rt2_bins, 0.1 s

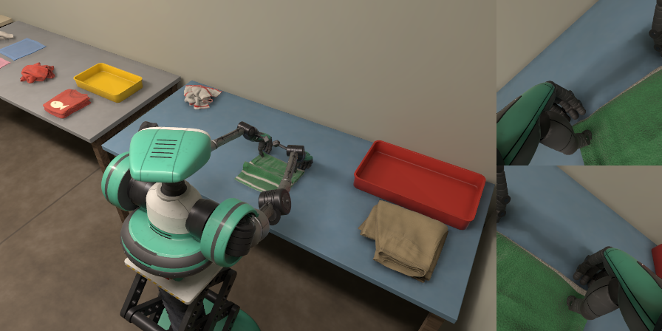R 729 -81 19, -2 9 -100, 100 0 -2, 26, tips 15 25 125, 21 67 125, 4 66 125, -12 66 122, -28 69 109. L 742 102 19, -2 -7 -100, -99 13 1, 26, tips 15 -26 124, 21 -66 125, 4 -67 125, -12 -67 122, -27 -70 110. Base. Camera -497 -650 1296, 60 41 -68, 55 -84 -3

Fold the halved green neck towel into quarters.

0 127 128 128 128 128 128 207 128 129 128 128 126 128 128 126 128 128 126 128 128 126 128 127 128 128 128 128 128 206 128 127 128 128 130 128 128 130 128 128 130 128 128 130 128 128 128 128
